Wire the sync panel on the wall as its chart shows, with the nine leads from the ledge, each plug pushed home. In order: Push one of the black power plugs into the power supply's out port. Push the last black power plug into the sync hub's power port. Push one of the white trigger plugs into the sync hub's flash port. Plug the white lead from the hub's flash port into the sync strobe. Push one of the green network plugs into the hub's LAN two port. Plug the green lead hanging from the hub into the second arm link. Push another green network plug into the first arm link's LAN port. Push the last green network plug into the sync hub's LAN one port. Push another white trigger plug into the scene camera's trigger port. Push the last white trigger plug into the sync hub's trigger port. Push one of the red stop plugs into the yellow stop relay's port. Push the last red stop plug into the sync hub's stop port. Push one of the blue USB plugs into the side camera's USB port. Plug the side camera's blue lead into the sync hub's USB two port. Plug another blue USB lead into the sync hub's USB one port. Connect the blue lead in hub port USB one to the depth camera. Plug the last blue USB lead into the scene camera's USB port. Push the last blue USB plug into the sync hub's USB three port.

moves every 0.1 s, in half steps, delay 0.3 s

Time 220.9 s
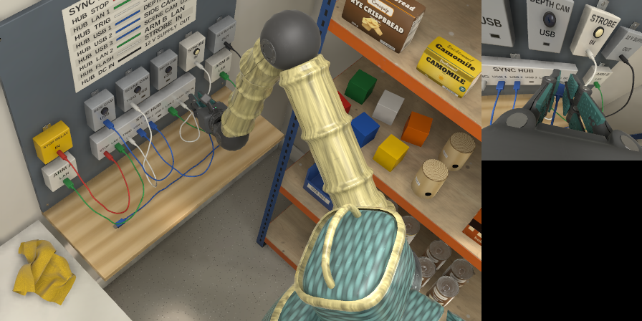C555 R506852544457545578587499548016e548712469

R465472523500476500500
R476482517500482500500
R486490509500490500500
R492496503
R496498500499498502500
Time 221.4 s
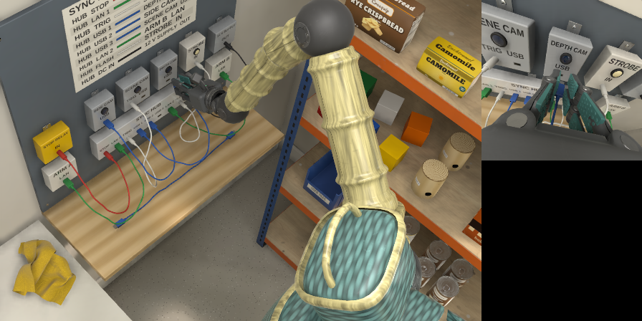C555 R495843550438545565572499569016e564708476

hold
hold
hold
hold
R500498500
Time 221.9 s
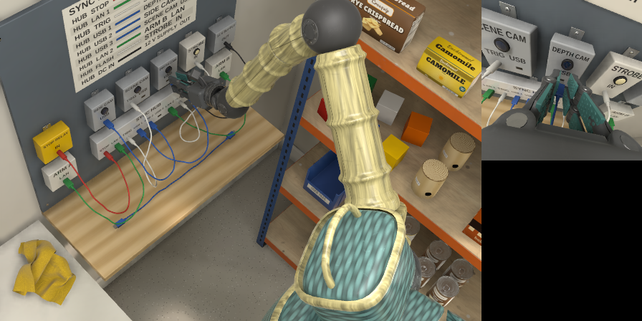C555 R493842551436545562570500572016e568709478

hold
hold
R497506501504498501500
R492512503506496500500
R492510505506496500500
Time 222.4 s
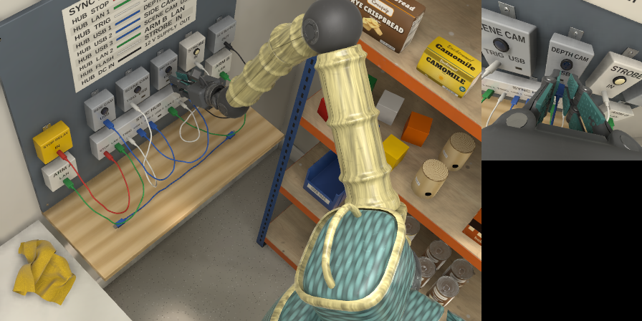C555 R493842551436545562570500572016e569709478

R492502505502498501500
R493498506
R493498506
R490498509505500504500
R489498511508500507500
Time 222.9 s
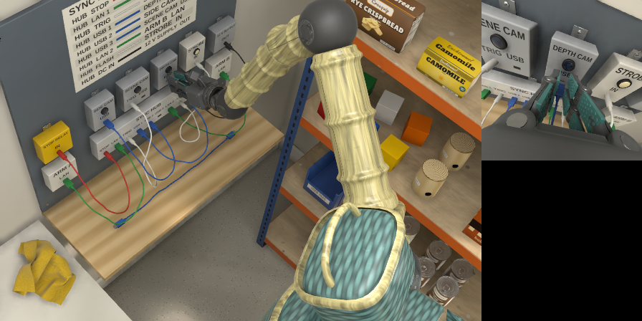C555 R492844553434543562568498573016e567711480

R490498509
R493498508505502504500
hold
hold
R486496514506500507500
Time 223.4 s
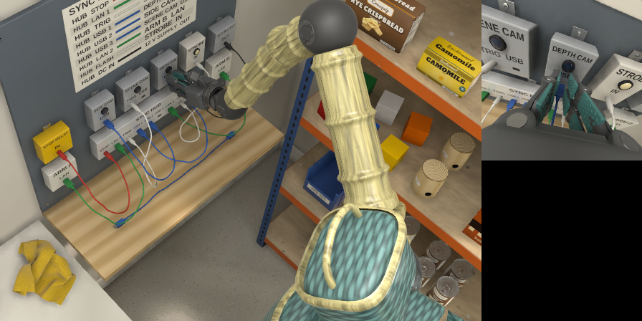C555 R491844553433541562567499574016e567713481

R482498519509500510500
R483498517514500514500
R487498510518500515500
R489498511513500511500
hold
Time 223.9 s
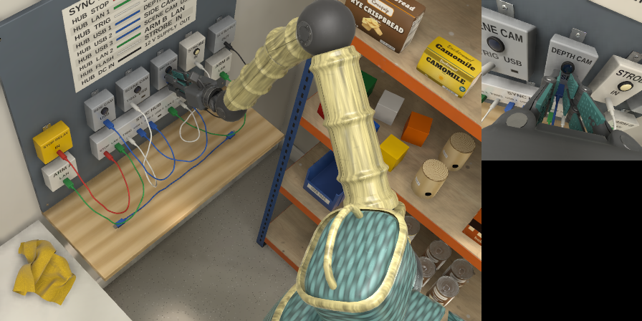C555 R490844554432537563568499573016e566714482

R487498512505500504500
hold
hold
R493498506502500501500
R497500501500500500513
